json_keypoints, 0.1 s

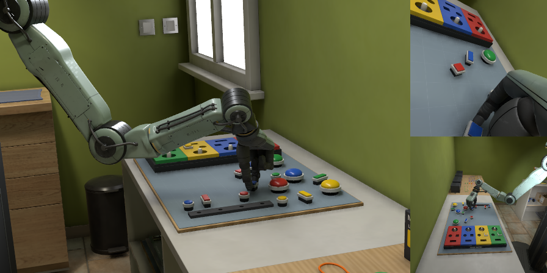R 651 38 43, 0 0 -100, 40 92 0, 11, tips 19 33 148, 21 74 150, 8 52 82, -13 48 73. Base. Camera 678 -1611 572, -9 97 -24, 100 8 -5
{"arm": {"points": [651.0, 38.9, 162.8, 644.5, 24.3, 42.8, 656.7, 52.6, 42.7], "thumb": [19.3, 33.1, 148.5], "index": [21.0, 73.6, 150.2], "middle": [8.4, 52.4, 81.6], "ring": [-13.2, 48.4, 72.8]}, "base": [0.0, 0.0, 0.000]}

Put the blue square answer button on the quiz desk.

{"arm": {"points": [646.9, 52.9, 189.4, 642.5, 43.4, 69.5, 650.6, 61.7, 69.4], "thumb": [20.7, 46.5, 145.3], "index": [22.9, 61.2, 146.3], "middle": [8.3, 52.4, 78.2], "ring": [-13.3, 49.6, 70.1]}}
